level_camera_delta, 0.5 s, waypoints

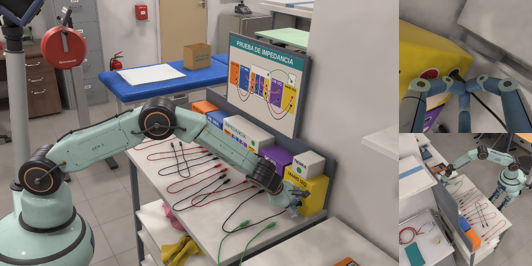R 333 778 939, 57 76 31, -65 65 -40, 2, tips 0 -9 130, 9 3 133, -8 3 133. Camera 1677, 0 47 88, 100 -1 0

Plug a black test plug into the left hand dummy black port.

R500500500500500500517t500491503i505505499m494505499
